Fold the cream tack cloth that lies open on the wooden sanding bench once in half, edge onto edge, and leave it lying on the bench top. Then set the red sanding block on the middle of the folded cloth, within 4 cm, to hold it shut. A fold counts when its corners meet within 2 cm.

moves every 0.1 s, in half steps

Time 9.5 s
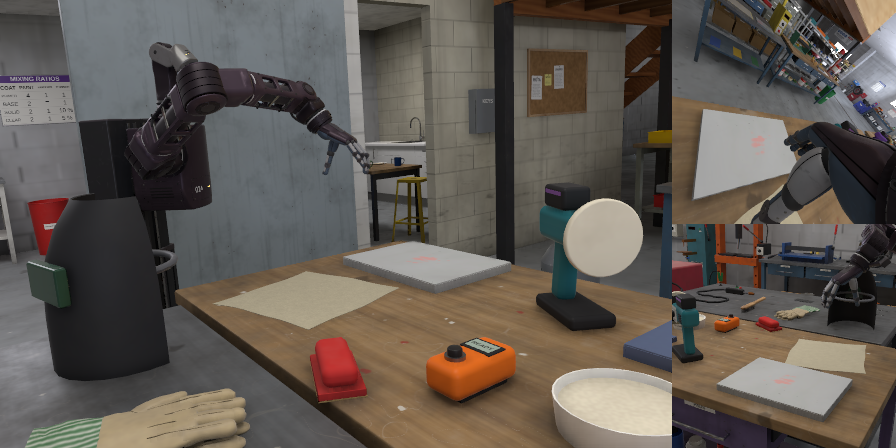C511 R504529577500600500598500478081t513490603i518589604m503590605r489590602l476588586e433480534

R499498503
R493500481500510500500
R481500446500524500500
R473502418499536498500e454486472
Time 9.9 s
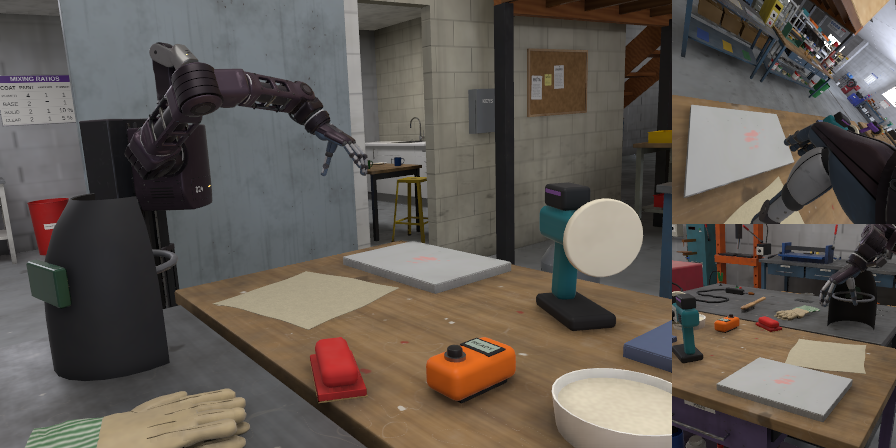C511 R502530570500600500595500468081t513490603i518589604m503590605r489590602l476588586e430480532

R470502408499540498500e454484474
R471504410497540499500
R473506411498540501500
R473508411500540500500e462502476
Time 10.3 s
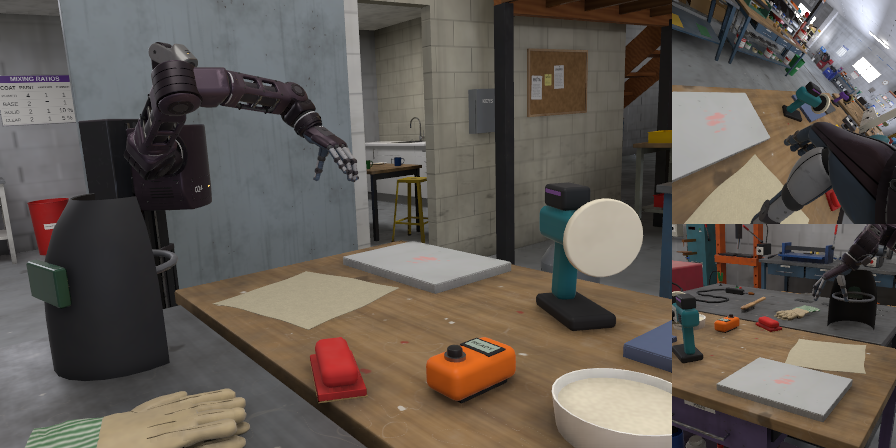C511 R497531551501600500583500444081t513490603i518589604m503590605r489590602l476588586e422479526

R472508409500540500500e462494484
R471510410497540499500e466500483
R471512410497540499500e471512480
R473518411498540501500e475518478
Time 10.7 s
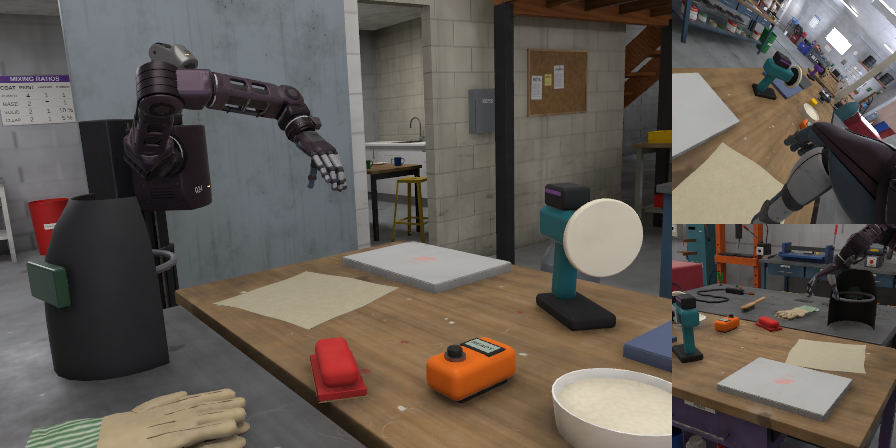C511 R491533533501600499564499424081t513490603i518589604m503590605r489590602l476588586e415479523

R475524410498540501500e478522479
R473534411498540501500e482526478
R472546412499540498500e483528480
R472554412499538498500
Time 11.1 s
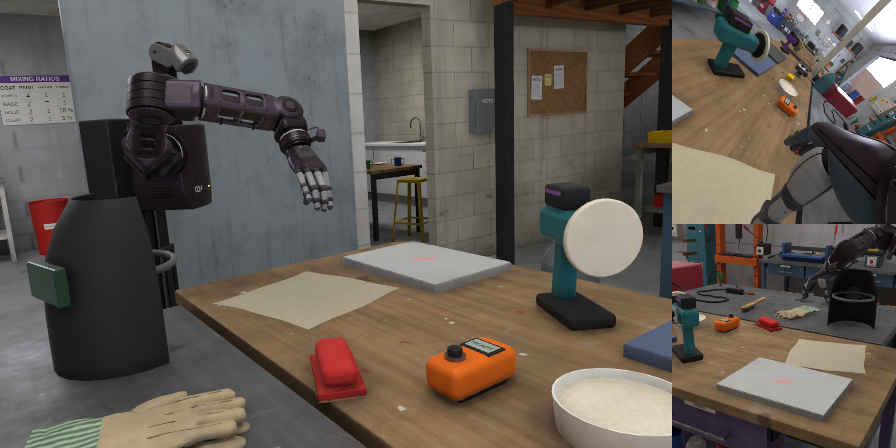C511 R487539517501600499544499410081t513490603i518589604m503590605r489590602l476588586e411484518

R474560415498536501500
R476564419498536501500
R479566424497534499500
R479568428499532498500
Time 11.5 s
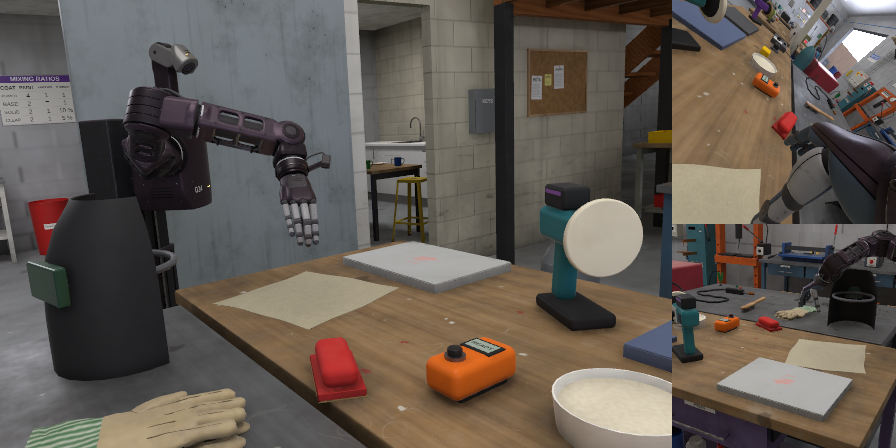C511 R482554498500600499519498402081t513490603i518589604m503590605r489590602l476588586e411491516

R480568433500530500500
R483552449498524501500
R491524477
hold
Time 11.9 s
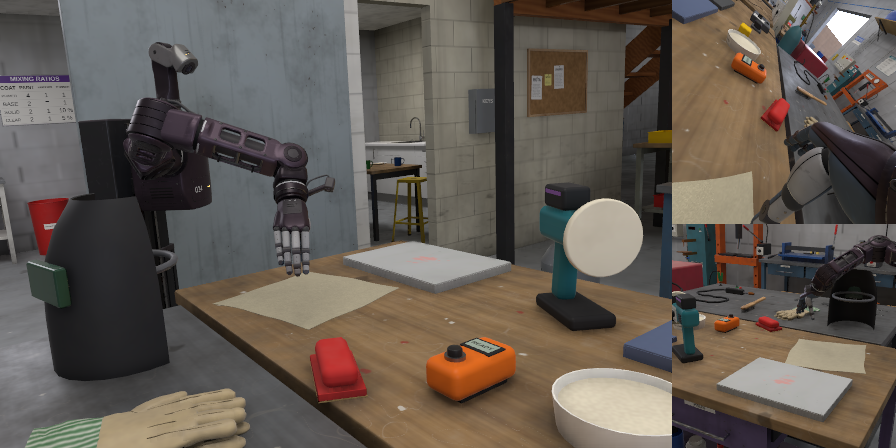C511 R479562490500600498506498400081t513490603i518589604m503590605r489590602l476588586e413496515

hold
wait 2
R499498503
hold
R499496505
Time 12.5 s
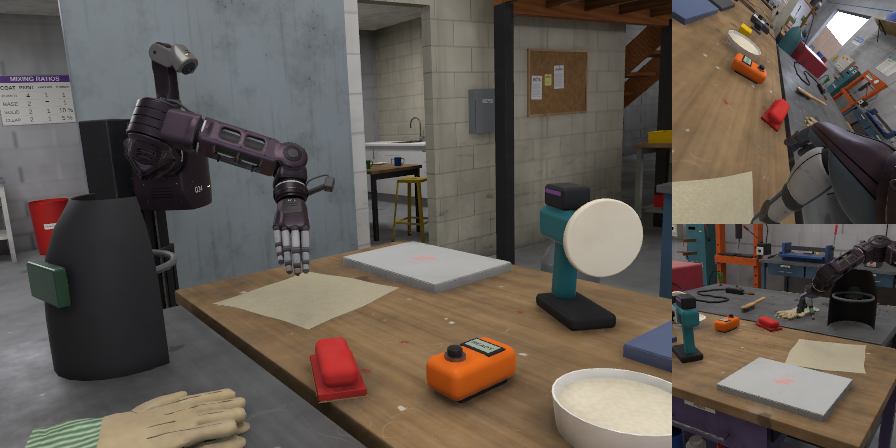C511 R479562490500600498506498400081t513490603i518589604m503590605r489590602l476588586e413496515

hold
R499498503
hold
R499502503t500506501i500494501m500493500r500493500l500495503
R499516503t500512501i500488501m500488500r500488500l500491504
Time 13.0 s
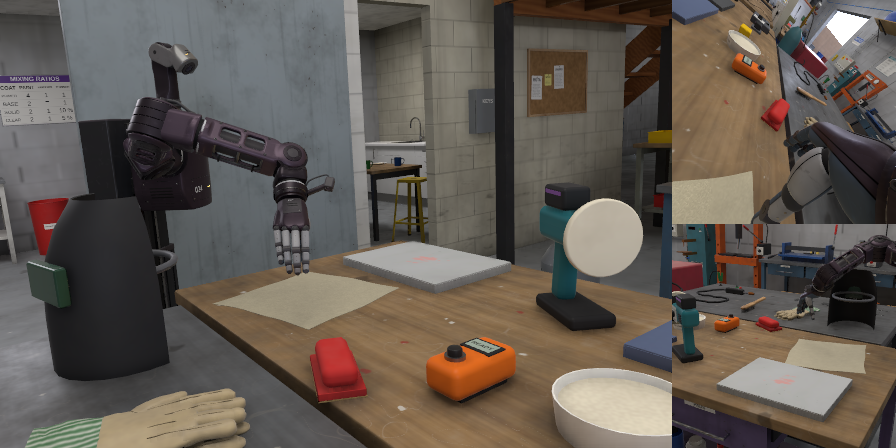C511 R479562490500600498506498400080t513493604i518585605m503586605r490586602l476585587e413496515

R499532503t500512501i500487501m500488500r500488500l500491504
R498540501t500512500i500489500m500488500r500488500l501492503
R499540503t500501500i500500499m500499500r500494500
R499540503t500513500i500495500m500497500r500494500l500494501e505528497
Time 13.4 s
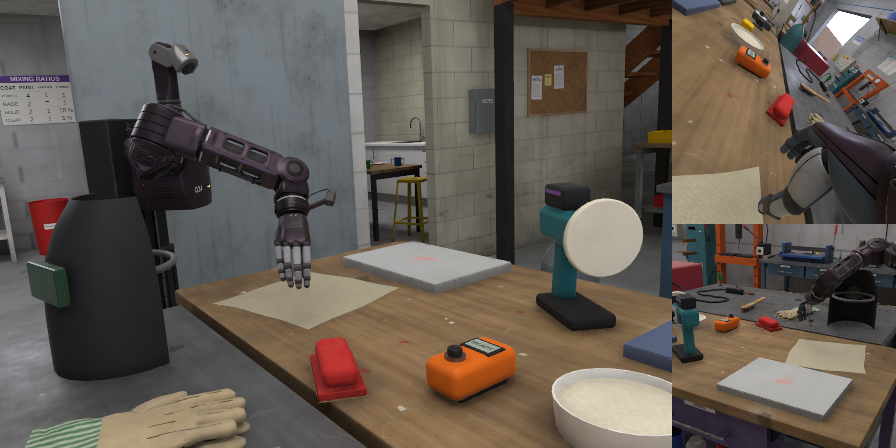C511 R479570490500600498506498400059t513504605i518575605m503575605r490573602l477576591e415499515

R499540503t500505500i500495500m500495500r500496500l500495501e504534495
R498540501t500504500m500495500
R501540502i500499500m500499500
R501542502t501516497i500493499m500497499
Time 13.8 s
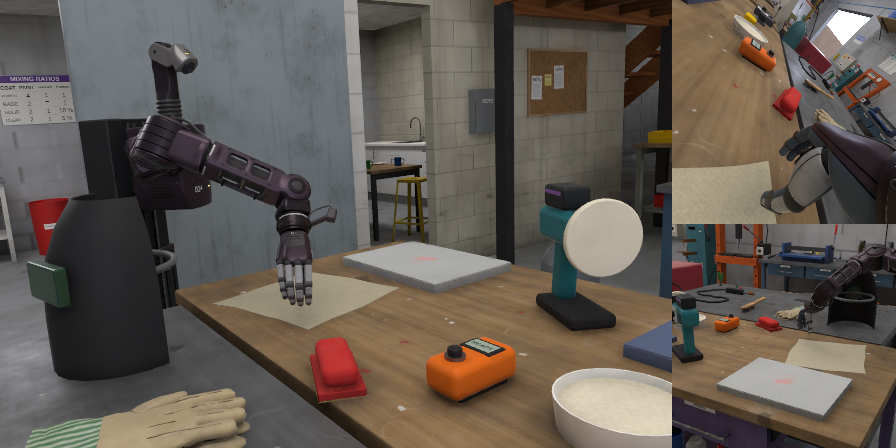C511 R479579490499600498506498400048t513510605i518569605m503571605r490569602l477571592e416504515

R499538503t500501500i500499500m500499500e502528499
R498522501t501511498i500494499m500494499e498526497
Rt499492500i500503500m500499500e496512498
R499498503t500493500
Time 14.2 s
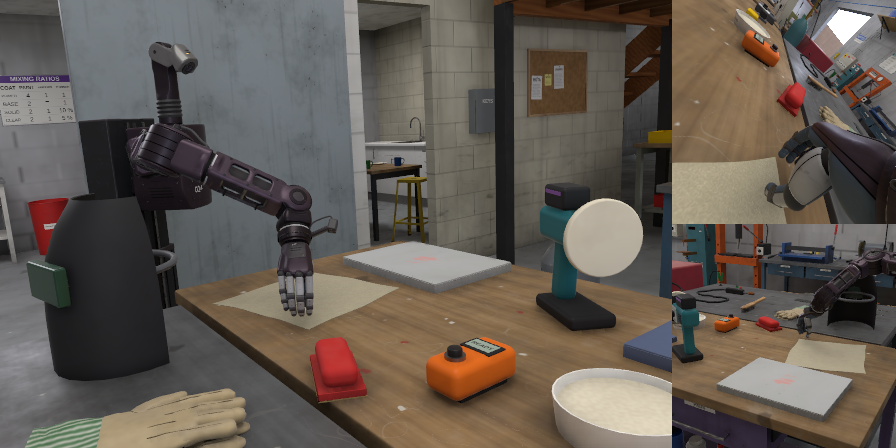C511 R479583490500600498506498400038t513516604i518566605m503567605r490569602l477571592e417508515

Rm500502501
hold
R500506504
R502520508
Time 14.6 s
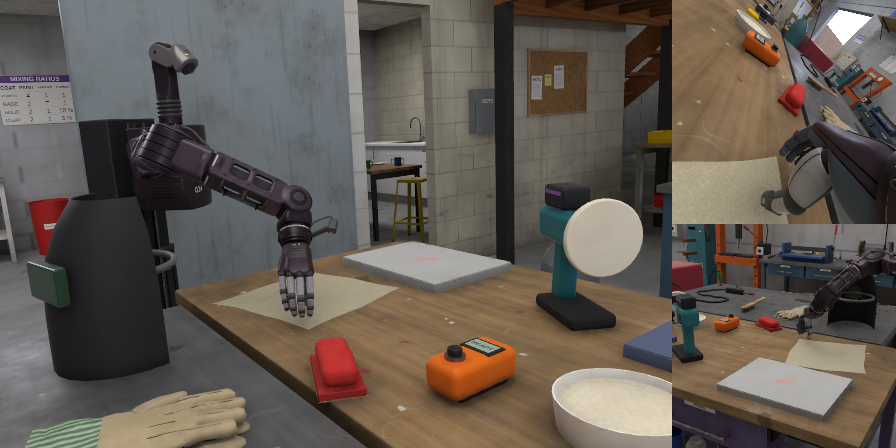C511 R479584490500600498506498400046t513510604i518568605m503569606r490569602l477571592e417508515

R504528510
R502528508
R500520504
hold
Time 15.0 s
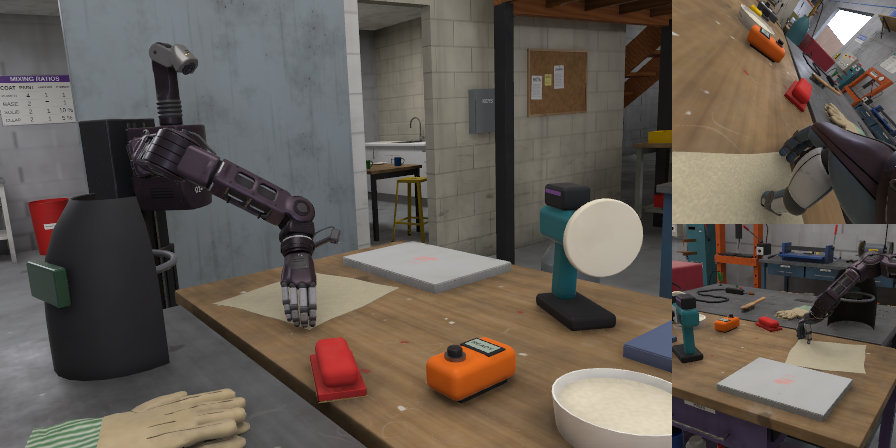C511 R480588491500600498506498400046t513510604i518568605m503569605r490569602l477571592e419511516

hold
Rt500506501i500495501m500495500r500495500l500496500
hold
Rt500506500i500495500m500495500r500495500l500496500
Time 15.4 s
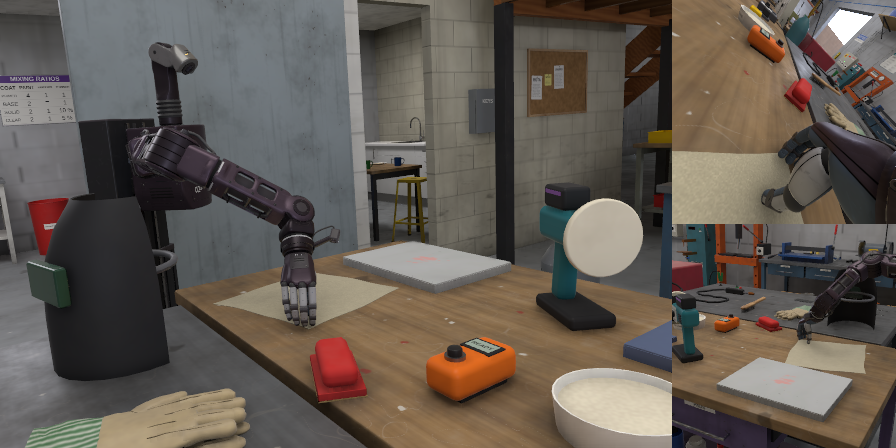C511 R480588491500600498506498400040t513512605i518564606m503565605r490565602l477567592e419511516

Ri500494500m500495500r500495500l500496500
R497502499t500505500i500493500m500495500r500495500
Rt500505500i500494500m500494500r500495500l500496500
Ri500493500m500494500r500495500l500496500
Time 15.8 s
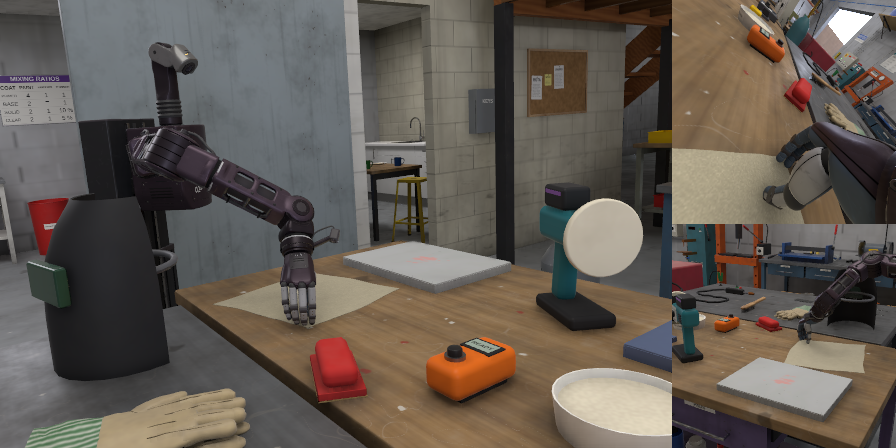C511 R480588491500600498506498400030t513515605i518557606m503559606r490559602l477563592e419511516

Rt500506500i500493500m500494500r500495500l500496500
Ri500493500m500494500r500495500l500496500
Rt500506500i500493500m500494500r500495500l500495500
Rt500507500i500493500m500494500r500495500l500495500
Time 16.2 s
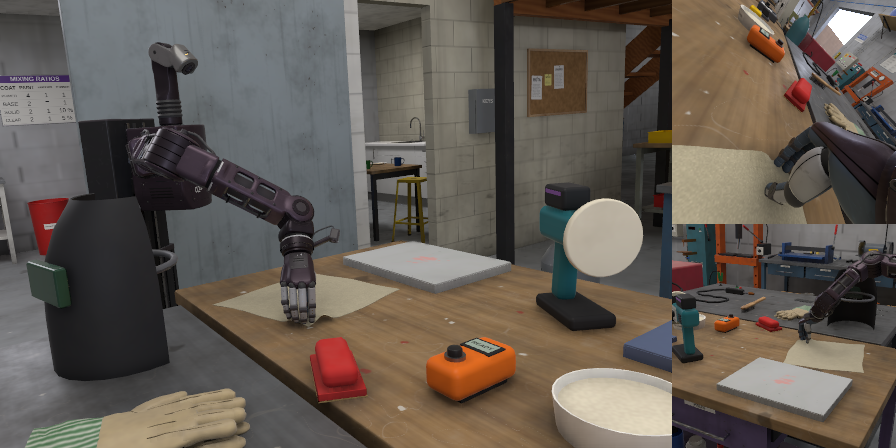C511 R480588491500600498506498400019t513519605i518549606m503551606r490553602l477557592e419511516

Rt500507499i500493499m500494499r500494500l500495500
Rt500507500i500492499m500494500r500494500l500494500
Rt500507500i500493499m500494500r500494500l500494500
Rt500507500i500495499m500495500r500494500l500494500
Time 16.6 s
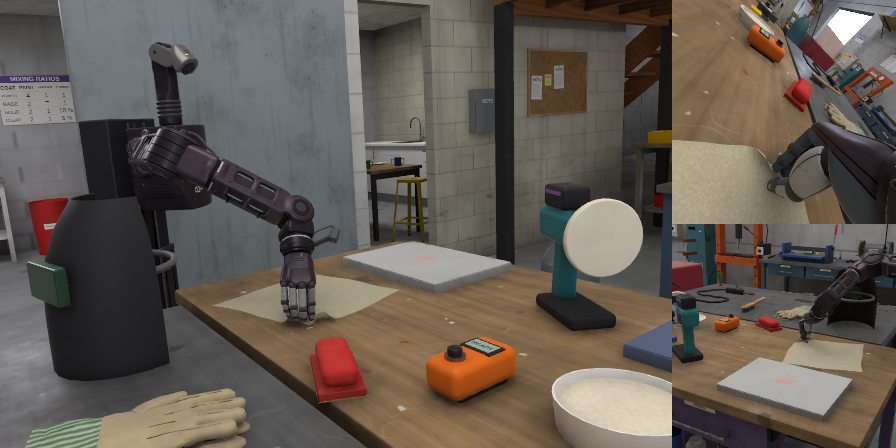C511 R480588491500600498506498400005t512525605i518541605m503544606r490546603l477550592e419511516

Rt500508499i500496498m500494499r500494500l500494500
Rt500509499i500498499m500494500r500494500l500494500
Rt501508498i500497499m500499499r500495499l501492500
Rt501512496i499495498m500498498
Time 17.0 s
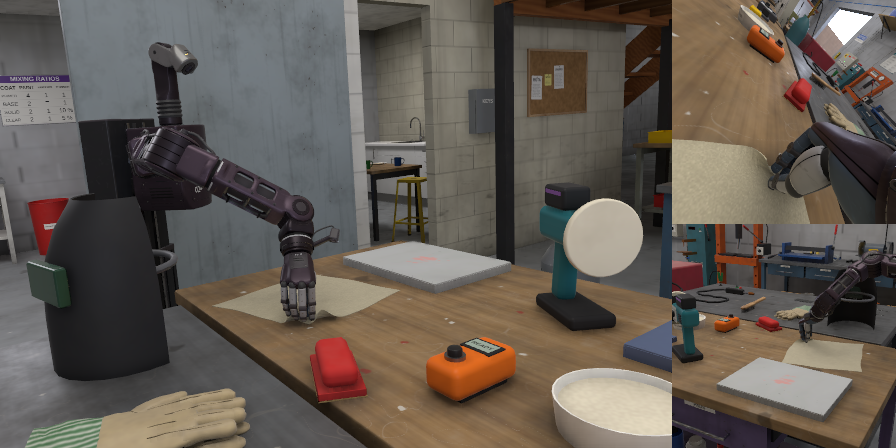C511 R480588491500600498506498400001t513528606i518541605m503542606r489539602l476542593e419511516

Rt501517494i498491496m500496497
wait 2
Rm501497499
hold
R498496504
R499486505
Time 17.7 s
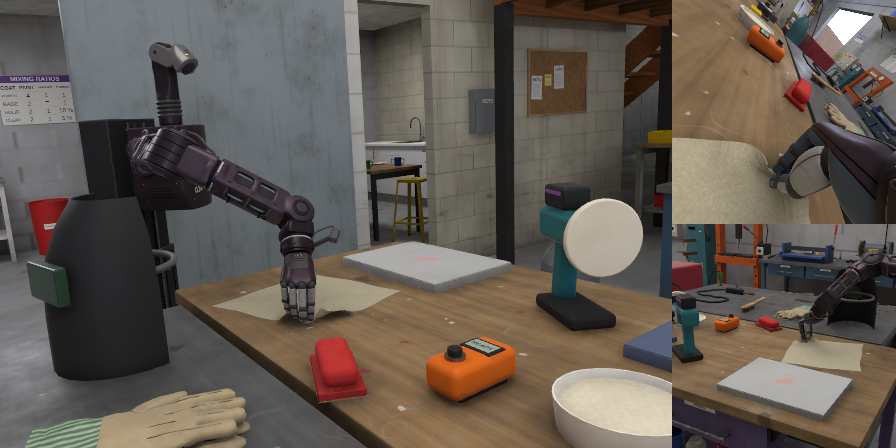C511 R480588491500600498506498400000t512528605i516540605m503541605r489538602l477540592e419511516

R498476508
R497470511
R498470513502500499500
R498470515
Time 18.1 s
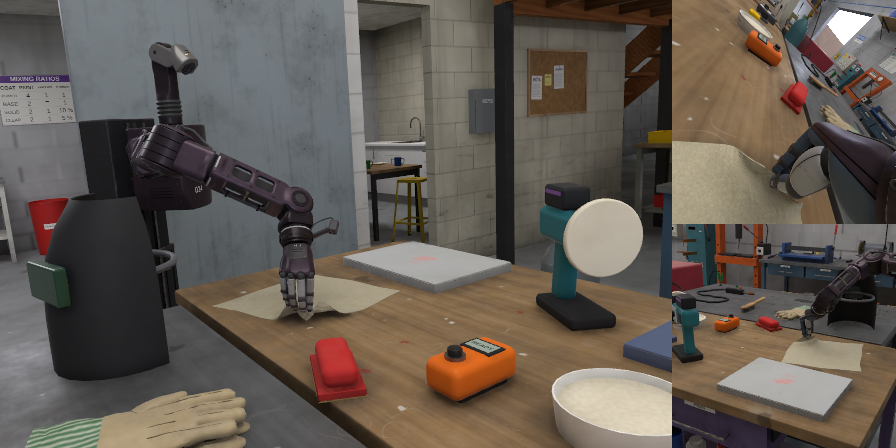C511 R480583493500600498506498400000t511529605i516541605m503540605r489538602l477540592e417509515

R499470522504500500500
R498468527505500501500
R498474524
hold
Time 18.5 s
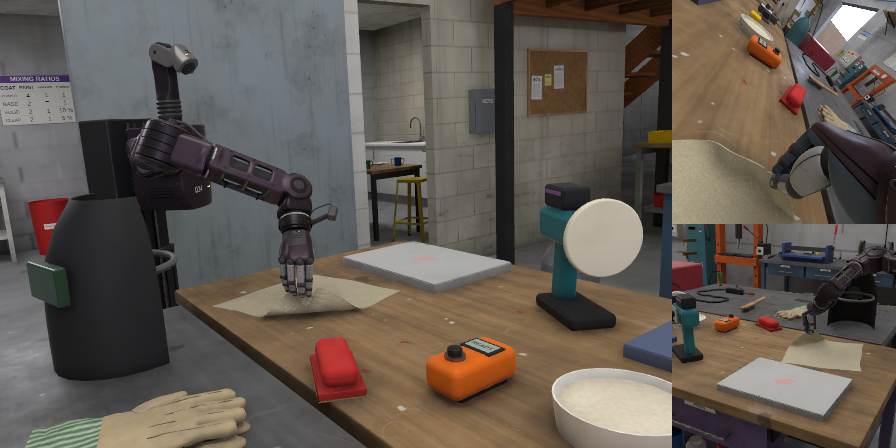C511 R480578497500600501506501400000t511529605i516541605m503540605r489538602l477540592e416506515

R499496505
hold
hold
R500486542503494501500
R501476582504488500500
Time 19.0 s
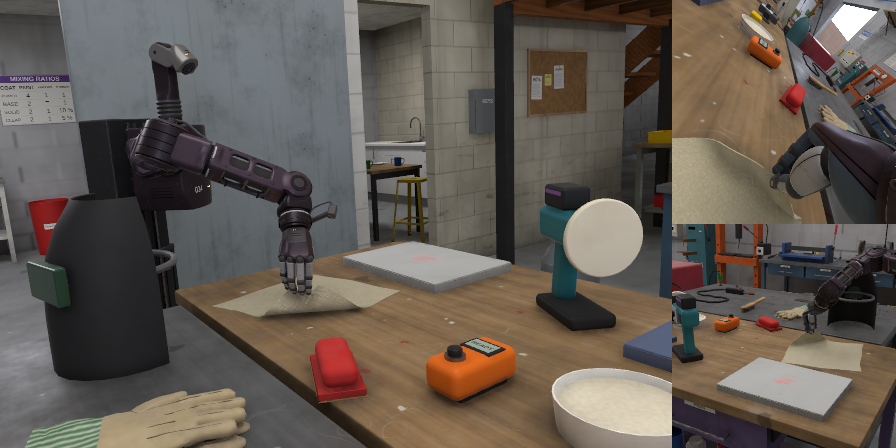C511 R480577499499600502507502400000t511529605i516541605m503540605r489538602l477540592e416505515

R497470610507480500500
R489478608507474500500e499480503
R479488600508468502500
R469498587509464504500
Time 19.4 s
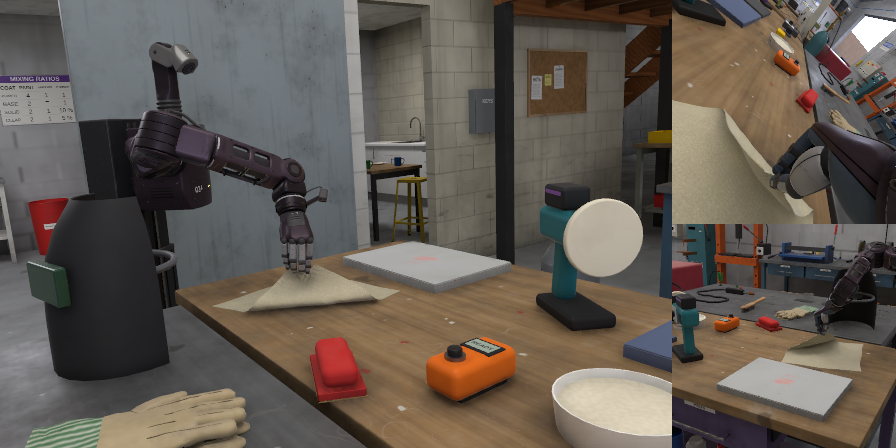C511 R478573520499600506523506403000t511529605i516541605m503540605r489538602l477540592e415502515

R461506573509460504500
R457510559509458504500
R457514548507460503500
R459514539507460503500
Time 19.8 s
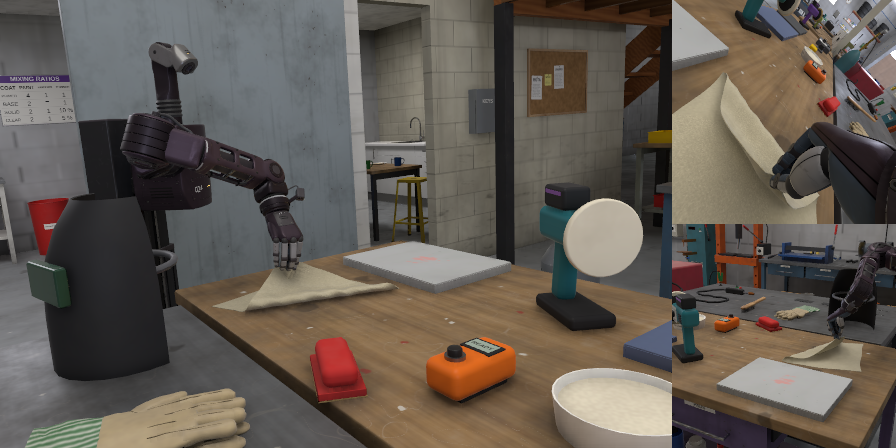C511 R470574532494599510548512413000t511529605i516541605m503540605r489538602l477540592e409503512

R462512530508460505500
R465512524506460506500
R468510520506460506500
R469510519505458504500
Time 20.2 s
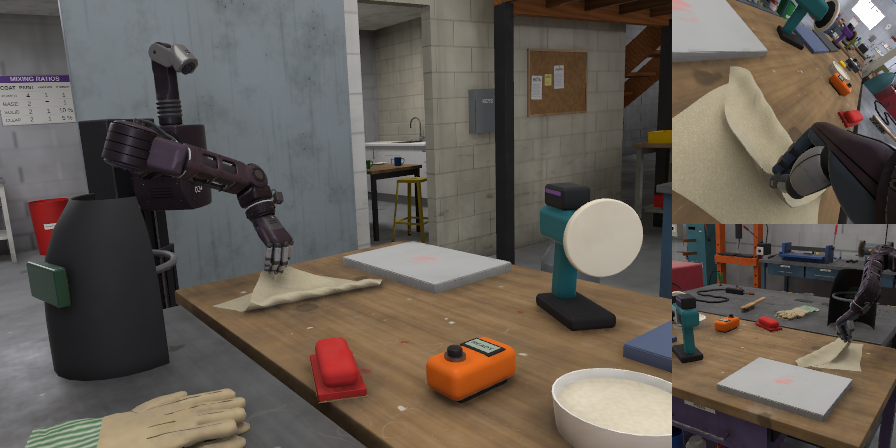C511 R463577537488599512570517430000t512529605i516541605m503540605r489538602l477540592e401506510

R470510516505458504500e453528491
R471510513503460505500e453532491
R470510512502460503500e448530492
R466510506501460502500e444526492
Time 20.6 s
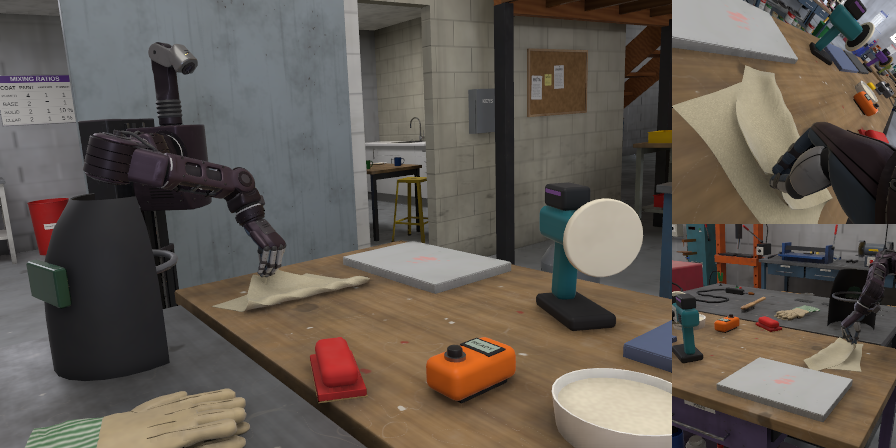C511 R457579539482598510586521453000t512529605i516541605m503540605r489538602l477540592e392511508

R460510496500460500500
R456512482500458500500
R452512468500460500500
R455512462500464500500
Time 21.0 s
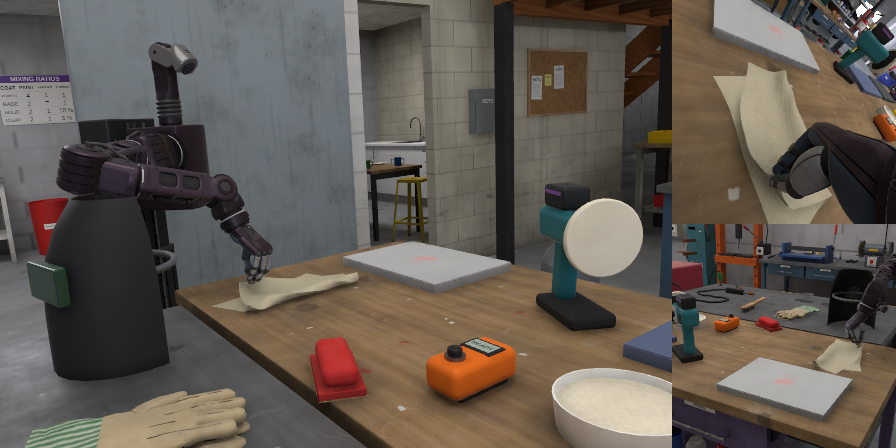C511 R448581536480598505595521478000t512529605i516541605m503540605r489538602l477540592e377515508

R471506471500476500500
R488502488
hold
hold
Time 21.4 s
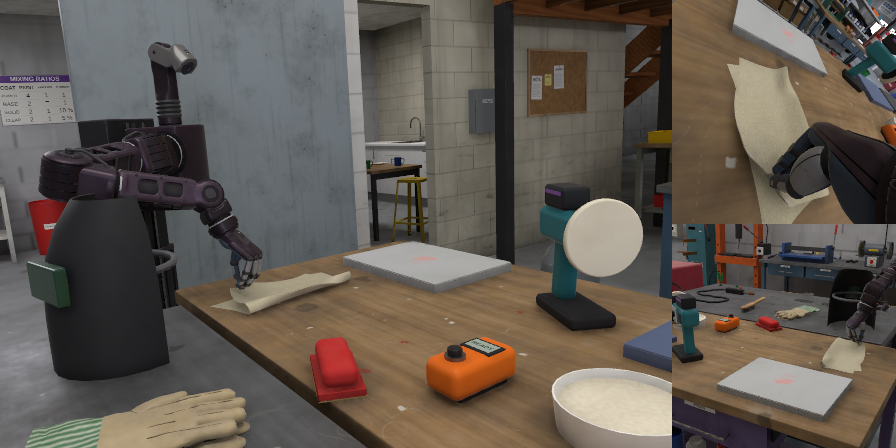C511 R444582532480598503597520489000t512529605i516541605m503540605r489538602l477540592e370517510

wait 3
R501500502
hold
hold
R506486487500492500500
R506474471500482500500
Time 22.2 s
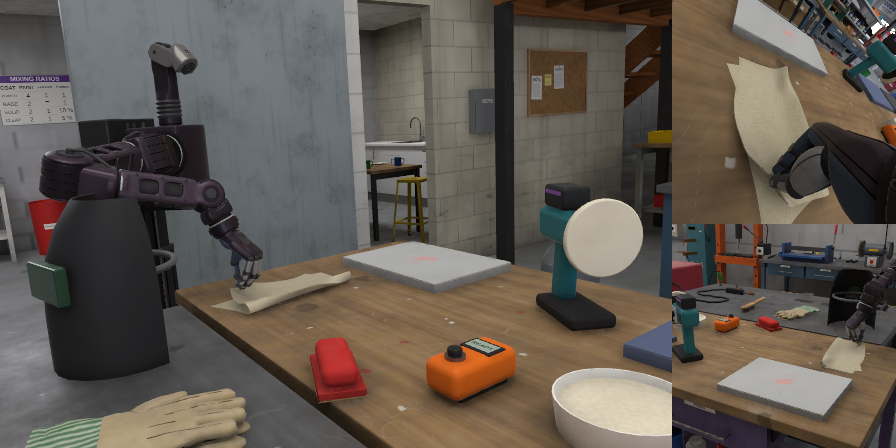C511 R445582531479598502597521490000t512529605i516541605m503540605r489538602l477540592e370517510

R498478459500480500500
R487494459500480500500
R481514469500484500500
R482526485500490500500
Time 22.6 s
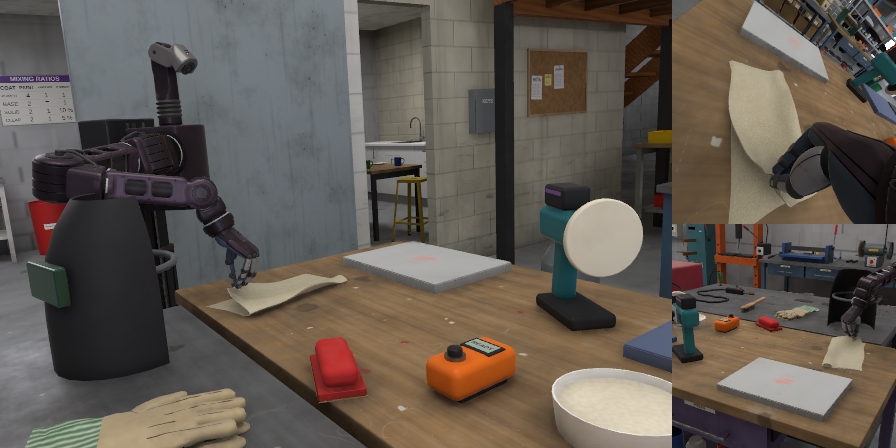C511 R443580523480598500598520503000t512529605i516541605m503540605r489538602l477540592e365518511

R487534498498494501500
R495532503
R500522504
hold
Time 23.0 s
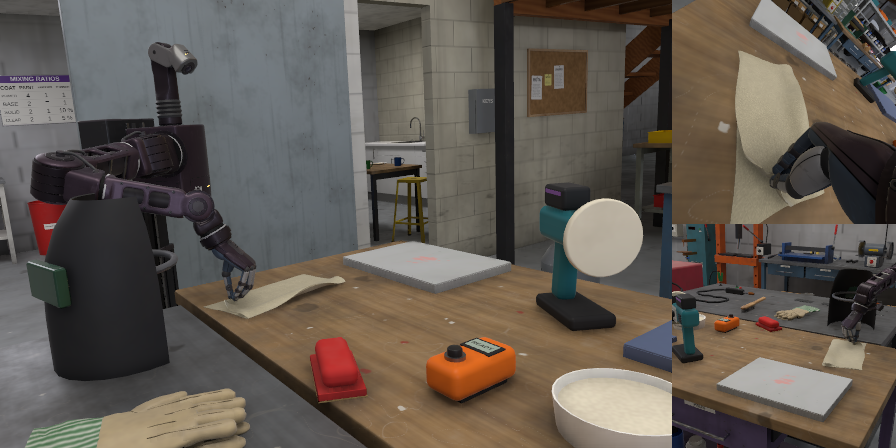C511 R441586523479598499598521506000t512529605i516541605m503540605r489538602l477540592e365518511

hold
R499498503
hold
Rt502513496i501493497m500500499r500502501l499502500
Rt501502499i502505501m500510501r500508501l497510501
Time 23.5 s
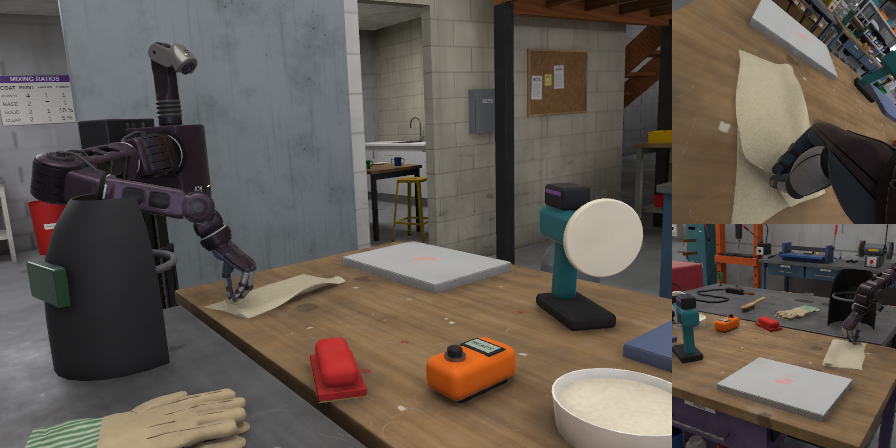C511 R441586523479598499598521505000t512529605i517541605m503541605r489539602l477541592e365518511

Rt501490500i502517502m500518501r499521501l498521501
Rt501485500i500519501m500521501r500521500l500521500
Ri500516500m500514500l501513499
Ri500510499m500508500r501509499l501506499
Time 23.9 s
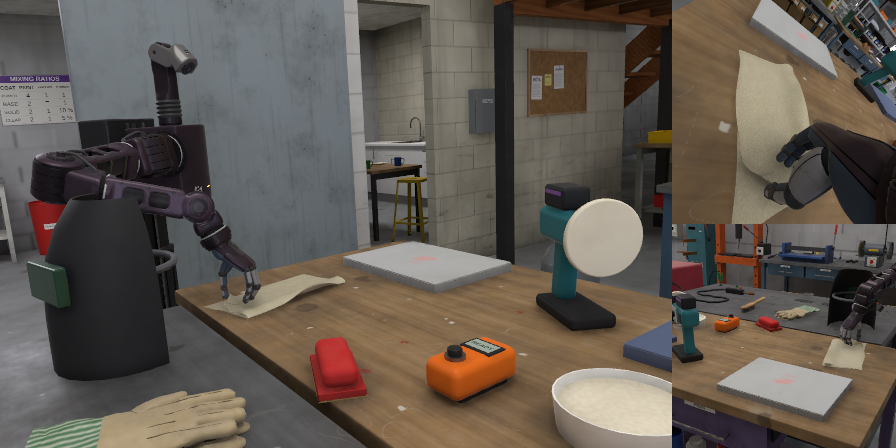C511 R441586523479598499598521505032t513516605i518560606m503562606r489561603l476562592e365518511

Ri500505499l501504499
hold
hold
hold
R494500501m500500499
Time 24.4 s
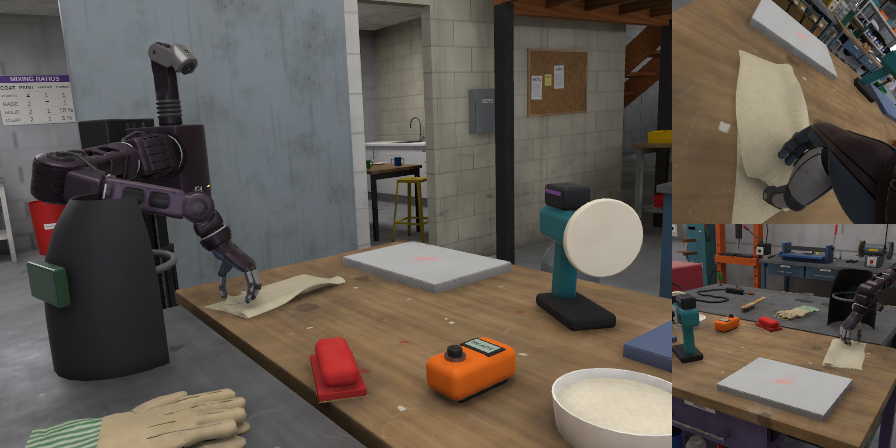C511 R441586523479598499598521505036t513515605i518564605m503564606r490565602l477565592e365518511

R482500502
R472500501500502500500
R468500501500504500500
R468500501
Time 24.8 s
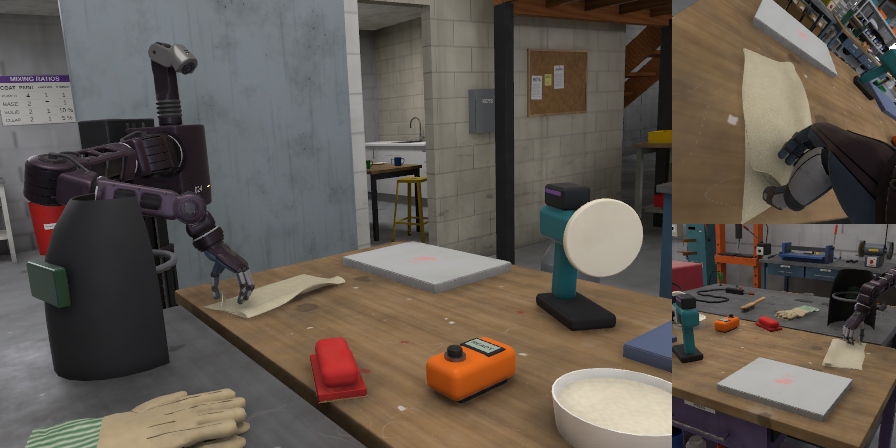C511 R437586523479598499598521504037t513514605i518564605m503563605r490565602l477565592e360519512

R469498500500504500500
R469498500500504500500
R469496500500506500500e459510518
R469490500500508500500
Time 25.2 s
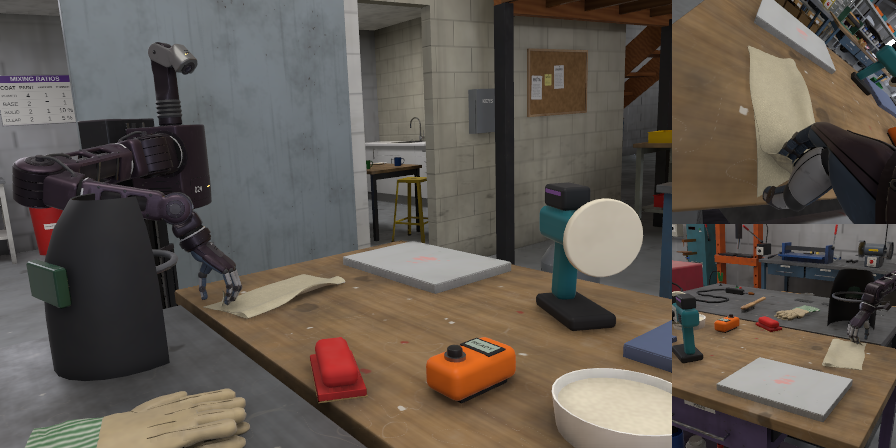C511 R430586523480598499598520501037t513514605i518564605m503564605r490565602l477565592e353520515

R474476500500510500500
R483460499500514500500
R496444500501520502500
R515432498501526502500
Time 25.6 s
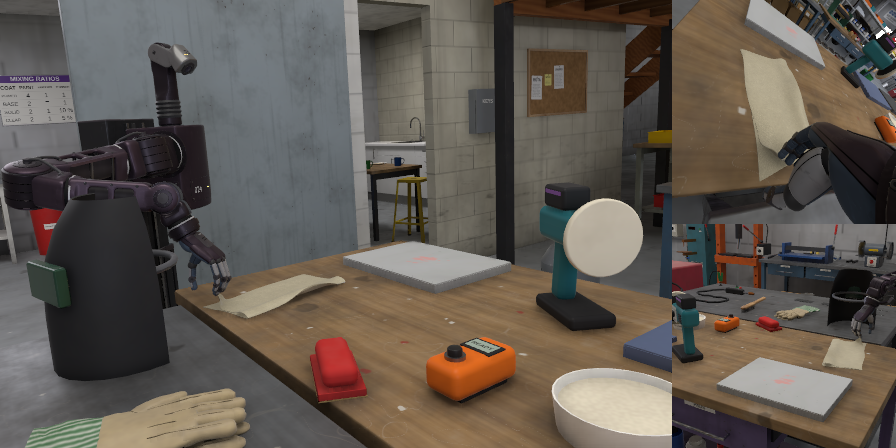C511 R426579522480598502598520492037t513514605i518564605m503564605r490565602l477565592e347521519

R538426493500532500500e530498484
R542438493500528500500e537496480
R527466495500516500500e523502488
Re510500496
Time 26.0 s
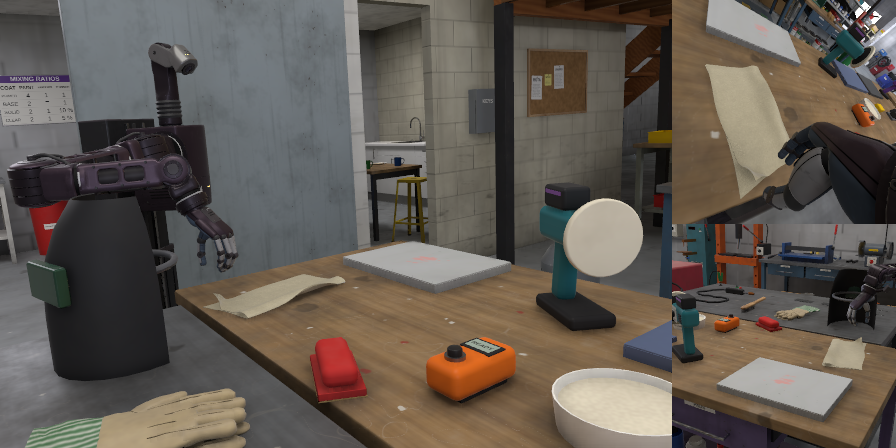C511 R433567521480598505595521475037t513514605i518564605m503564605r490565602l477565592e352520516

hold
hold
R530508507498492492500
R560518510495486484500
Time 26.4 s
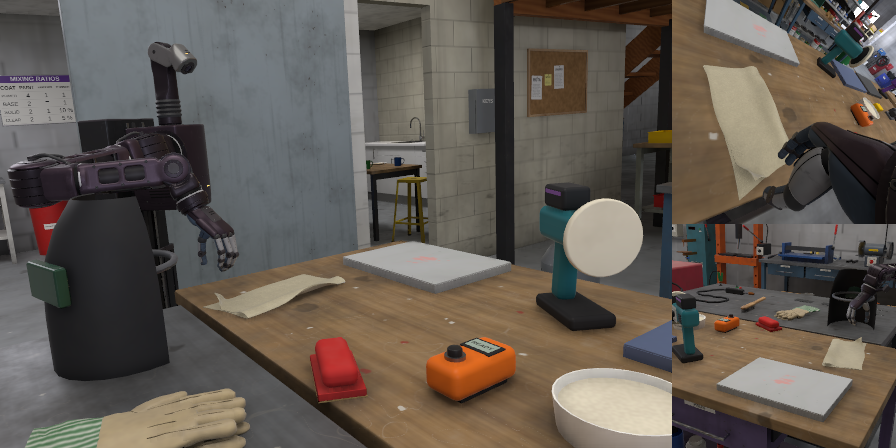C511 R434567521482598505595519476037t513514605i518564605m503564605r490565602l477565592e353520515

R575534511495482477500
R565548510494484475500
R542562507495490473500
R516568504496494474500
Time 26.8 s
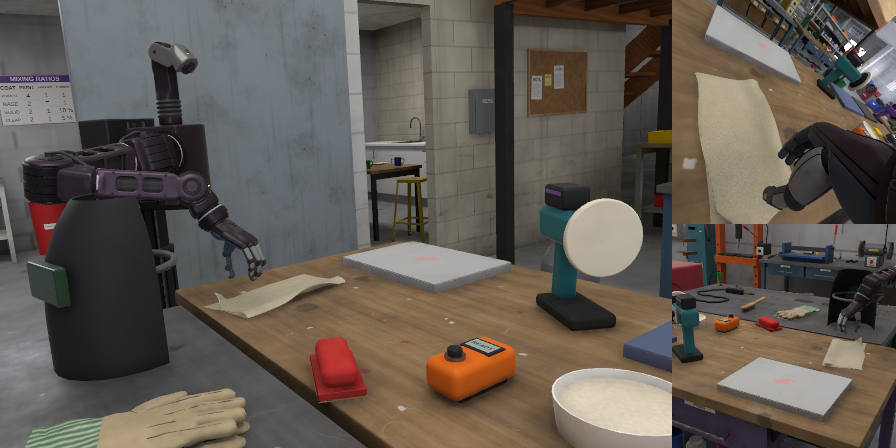C511 R447576522497600500599503486037t513515605i518564605m503564605r490565602l477565592e361518512

R495562503498498482500
R483548503
R478530502
R477518500499500498500
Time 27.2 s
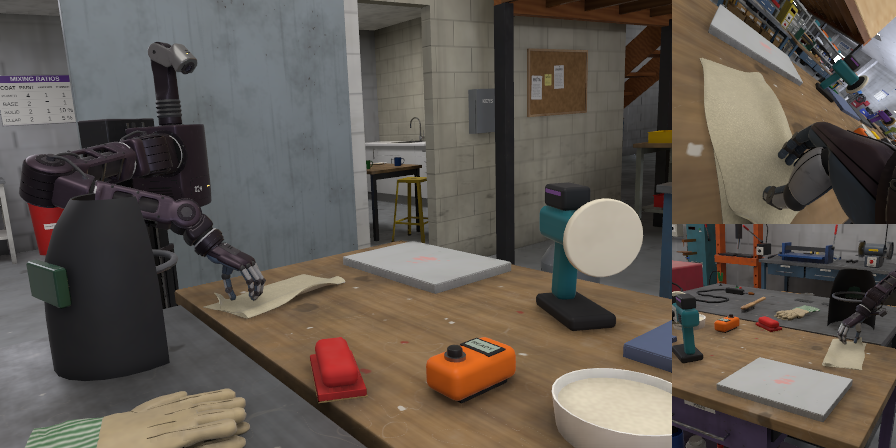C511 R445586522505600500599495487037t513515605i518564605m503564605r490565602l477565592e358519513

R475508501
R475502501
R475500501
R475500501
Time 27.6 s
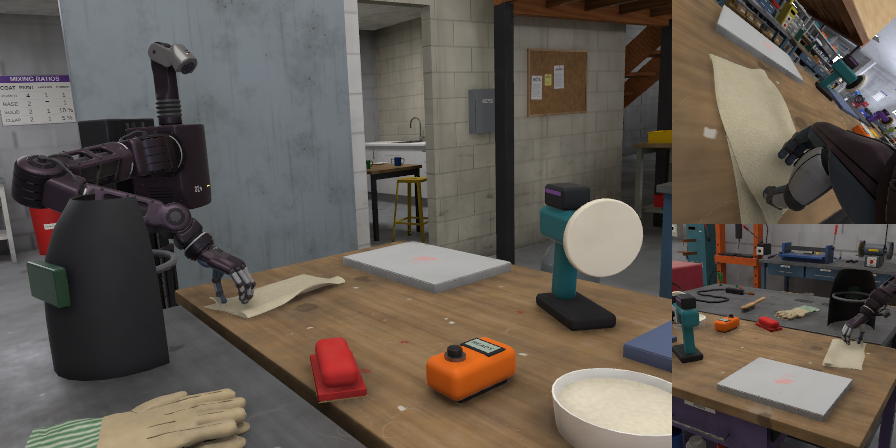C511 R440587522506600499599494487037t513515605i518564605m503564605r490565602l477565592e353519515

R474500500
R475500501
R477500500
R477500500
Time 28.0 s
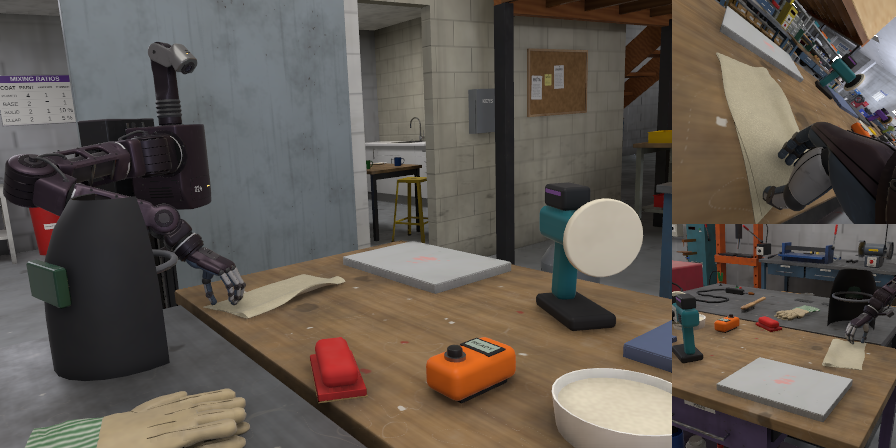C511 R435587522506600499599494487037t513515605i518564605m503564605r490565602l477565592e348519518

R476500498
R477500500
R478496502
R478490502499500503500
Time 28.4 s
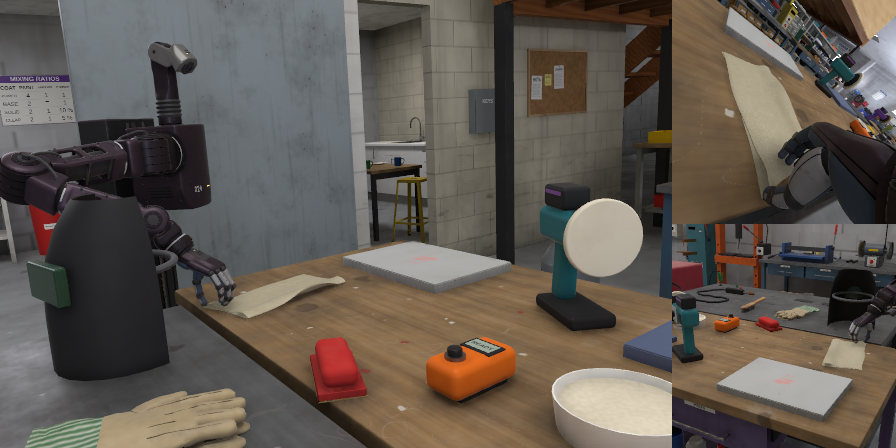C511 R430587522506600499599494487037t513515605i518564605m503564605r490565602l477565592e344517520

R484478500501500506500
R490464499502500511500
R500450493502504515500
R512438488503510520500e517468490
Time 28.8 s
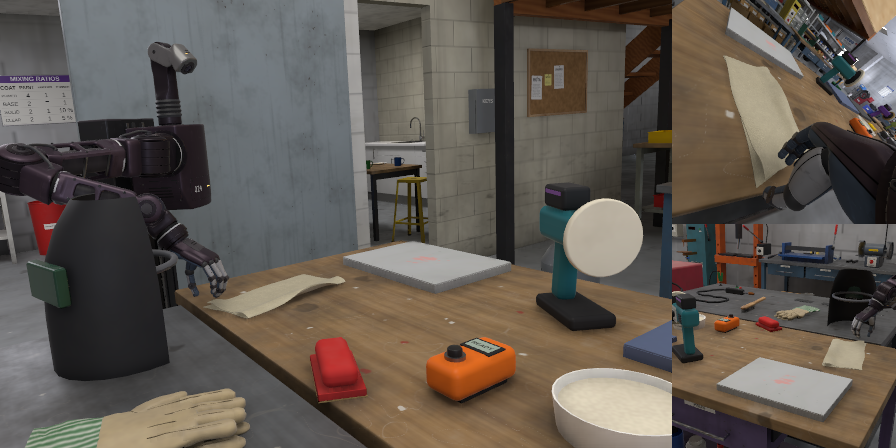C511 R427581521499600500599501486037t513515605i518564605m503564605r490565602l477565592e342512521

R529432482505518523500e538482477
R539436479505522523500
R531458486503516517500
hold
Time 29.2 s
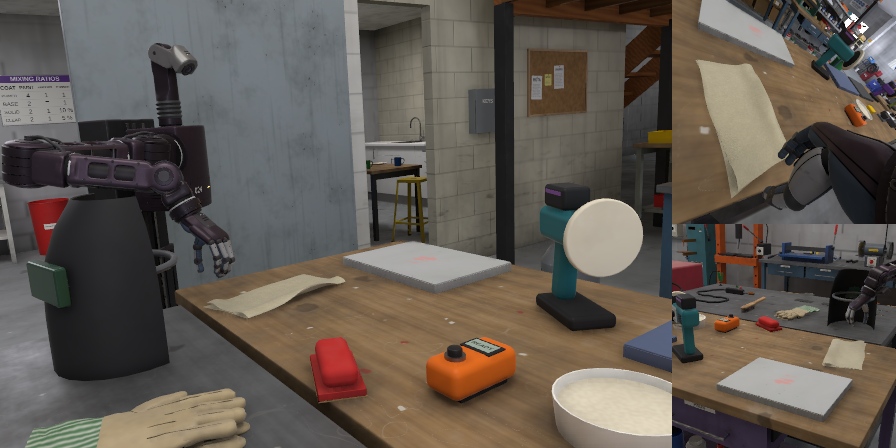C511 R432570517487599504596514475037t513515605i518564605m503564605r490565602l477565592e350510517

R503496501
hold
hold
Ri500501500
Rt500494501i501507502m500504501r500495499l501499500
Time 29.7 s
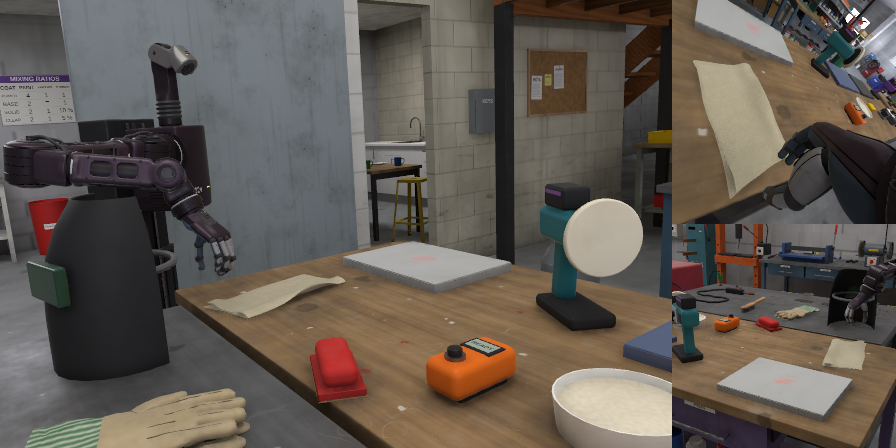C511 R432568517485599504595516474037t513515605i518564605m503564605r490565602l477565592e351510516

Rt500485501i501514502m501513502r500482490l502487497
Rt500479499i502520499m501521501r501472473l505471484
Rt500481497i502518497m502521499r502476460l505470469
Rr502487468l505482465
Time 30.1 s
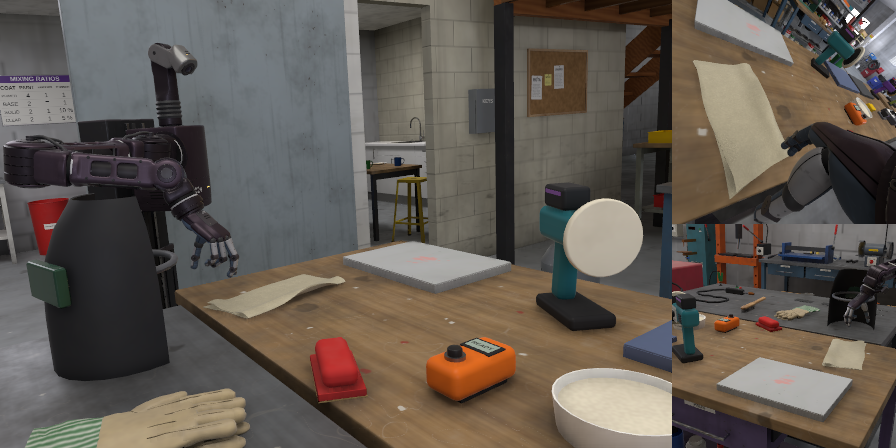C511 R432568517485599504595516474076t513495605i519584606m504583606r491536575l481537576e351510516

Rt500494499r501497484
hold
Rr500500498
Rl500500498
R502500503500502500500r500500498
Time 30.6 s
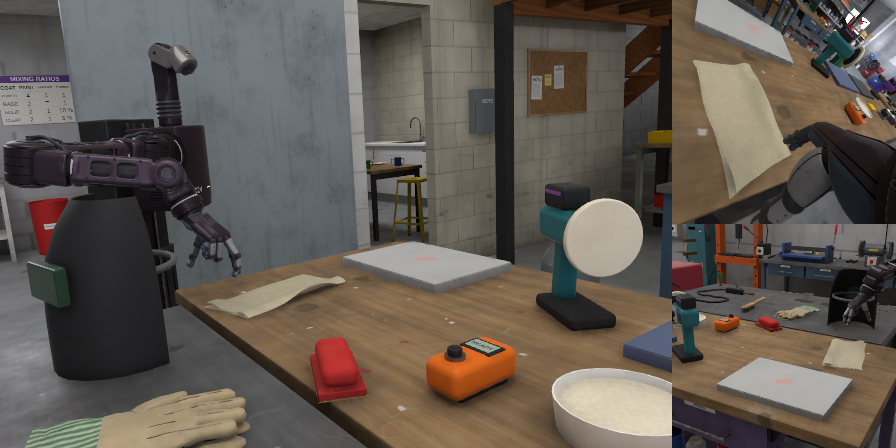C511 R432568517485599504595516474081t513489603i520590604m505589605r492533558l483532552e350510516

R506500506506504499500r500500498
R515500512516510495500
R523500519528520492500
R535498526540528489500l500501499
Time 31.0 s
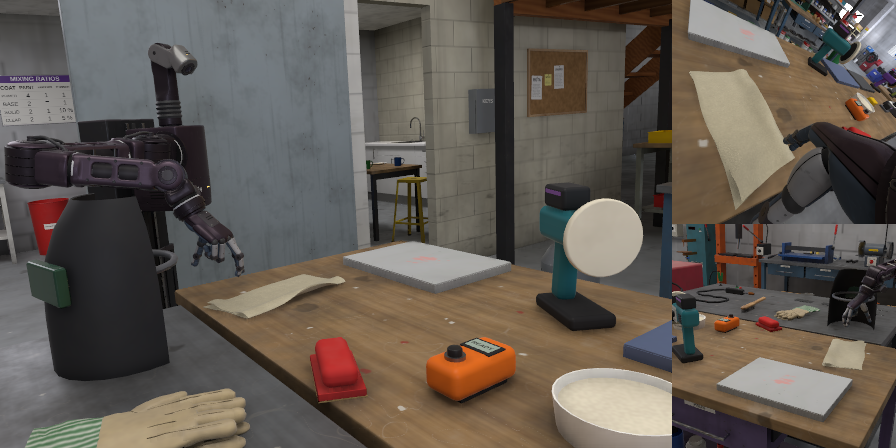C511 R435569519488598515594516469081t513489603i520590604m505589605r492533557l483532551e352511516

R547494530552536489500r500501499
R558486533563546487500
R568476531574556487500
R580466524586564487500
